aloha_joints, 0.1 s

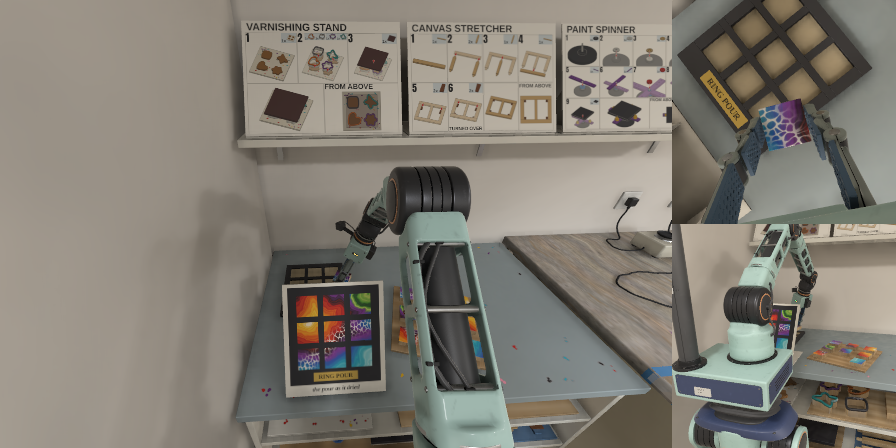R joints 4 45 0 82 27 46 -87, 659 43 983, 19 31 -93, 90 -42 4, 51. Torso joints 426. Base. Camera 9 127 1585, 85 -8 -52, -9 -100 0
[0.072, 0.790, -0.003, 1.433, 0.463, 0.801, -1.520, 0.37, 0.426, 0.000, 0.000, 0.000]

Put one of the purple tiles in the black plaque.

[0.002, 0.829, 0.019, 1.370, 0.455, 0.833, -1.590, 0.30, 0.427, 0.000, 0.000, 0.000]
